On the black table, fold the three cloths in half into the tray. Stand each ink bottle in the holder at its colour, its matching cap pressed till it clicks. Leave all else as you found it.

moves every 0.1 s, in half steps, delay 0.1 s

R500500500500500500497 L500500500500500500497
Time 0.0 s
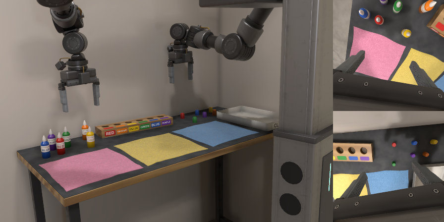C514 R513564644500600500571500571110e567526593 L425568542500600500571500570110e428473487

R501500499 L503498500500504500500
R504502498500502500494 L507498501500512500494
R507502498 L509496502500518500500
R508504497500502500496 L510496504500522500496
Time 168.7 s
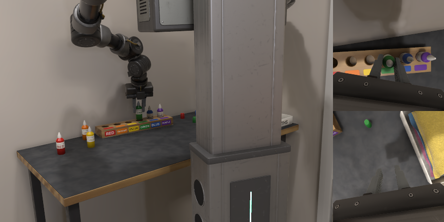C514 R551581604493598519593500536030e608482605 L466591621490593536597500525027e431503554

L500500500
L500502500
L500506500
L500510500
L500510500
L500510500
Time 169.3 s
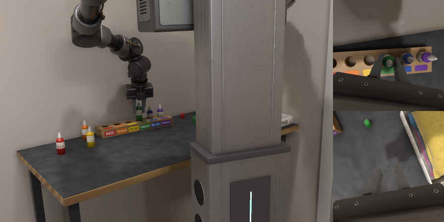C514 R551581604493598519593500536030e608482605 L466592621490593536597500525027e432503554

L501510499
L501510499
L500508500
L500508500
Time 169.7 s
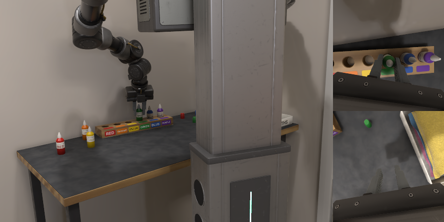C514 R551581604493598519593500536030e608482605 L466595621490593536597500525027e433505554

L500510500
L500510500
L500508500
L500506500
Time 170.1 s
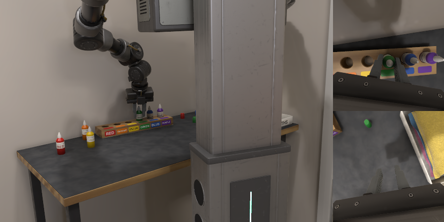C514 R551581604493598519593500536030e608482605 L466597621490593536597500525027e433506554

L500506500
hold
L500504500
L500504500
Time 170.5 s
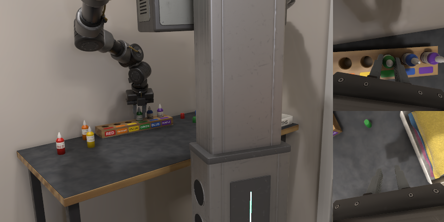C514 R551581604493598519593500536030e608482605 L466598621490593536597500525027e434506554

L500504500
hold
L500500500
hold
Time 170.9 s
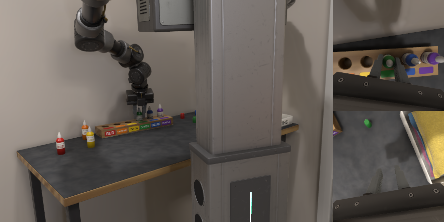C514 R551581604493598519593500536030e608482605 L466598621490593536597500525027e434507554

hold
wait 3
L500500500500500500511
hold
hold
